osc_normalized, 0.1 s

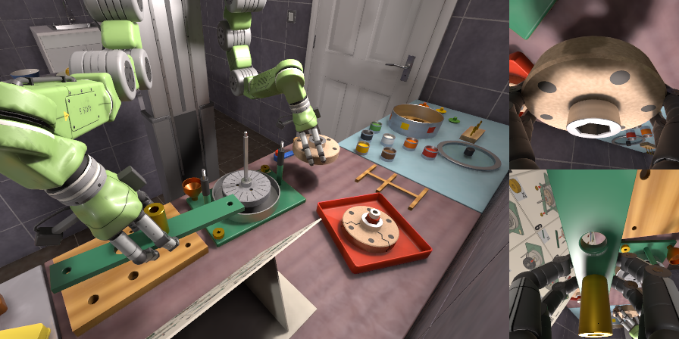R 554 -363 244, 3 39 -92, -99 10 1, 26, tips 18 -22 145, 18 20 145, -18 27 146, -18 -26 146. L 437 212 136, 31 30 -90, -69 73 0, 126, tips 19 78 143, 18 -78 142, -18 -79 142, -18 79 143. Base. Camera 868 -422 590, -61 52 -59, 64 77 1

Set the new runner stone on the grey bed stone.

[0.000, 0.000, 0.000, 0.000, 0.000, 0.000, 0.82, 0.000, 0.000, 0.000, 0.000, 0.000, 0.000, 0.000, 0.000, 0.000, 0.000, 0.000, 0.000, -0.011, -0.061, 0.104, 0.001, 0.001, -0.102, -0.98, 0.000, 0.000, 0.000, 0.000, 0.000, 0.000, 0.000, 0.000, 0.000, 0.000, 0.000, 0.000, 0.000, 0.000, 0.000]
